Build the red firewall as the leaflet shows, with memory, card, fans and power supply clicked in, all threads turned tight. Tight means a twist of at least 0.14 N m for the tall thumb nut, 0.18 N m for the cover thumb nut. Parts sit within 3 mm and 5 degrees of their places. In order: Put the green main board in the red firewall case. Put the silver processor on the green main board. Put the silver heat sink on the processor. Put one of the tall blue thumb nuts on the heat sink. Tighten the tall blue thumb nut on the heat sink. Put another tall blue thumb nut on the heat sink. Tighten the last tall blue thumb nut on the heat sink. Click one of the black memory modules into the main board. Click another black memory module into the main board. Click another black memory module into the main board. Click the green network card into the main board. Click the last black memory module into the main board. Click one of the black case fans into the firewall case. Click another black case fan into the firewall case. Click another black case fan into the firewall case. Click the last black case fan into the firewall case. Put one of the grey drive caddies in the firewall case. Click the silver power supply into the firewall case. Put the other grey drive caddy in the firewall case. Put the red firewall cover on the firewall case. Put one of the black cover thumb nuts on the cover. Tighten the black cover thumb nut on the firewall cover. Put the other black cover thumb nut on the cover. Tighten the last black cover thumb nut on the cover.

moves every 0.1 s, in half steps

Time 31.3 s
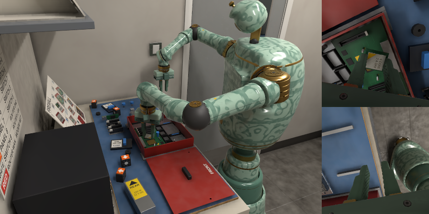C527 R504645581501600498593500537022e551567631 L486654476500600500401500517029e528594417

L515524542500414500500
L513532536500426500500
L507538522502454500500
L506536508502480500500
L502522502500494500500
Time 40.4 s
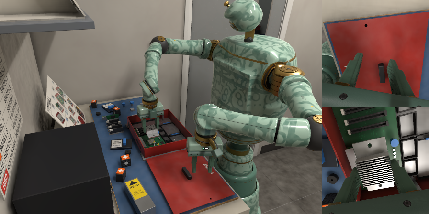C527 R490654485503600500593497538051e497570551 L535645410500600501400500496044e602586382

R504528490
R502518502
R500504502500500502500
R500500502
hold
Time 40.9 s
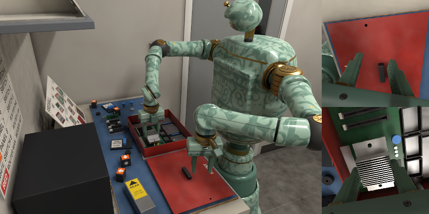C527 R490658483502600499593498537051e497573549 L535645410500600501400500496044e602586382

hold
hold
R500502502500502500500
R500506500
R500510500
R502514500e502500494
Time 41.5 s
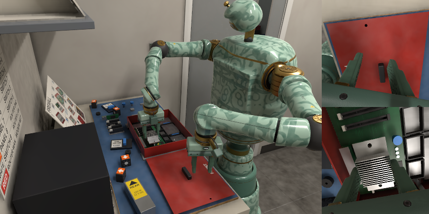C527 R490660483502600499593498537051e497574549 L535645410500600501400500496044e602586382

R502516502e500506494
R500518500e500512496
R500520500
R500516500
R502510502
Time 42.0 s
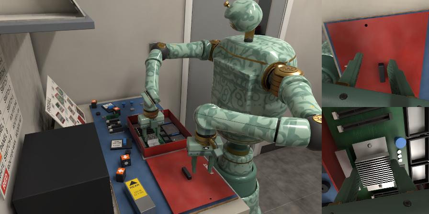C527 R490664483502600499593499537051e497576547 L536644410500600501400500496044e602586382

hold
hold
R502492502
R502476502
R500464500
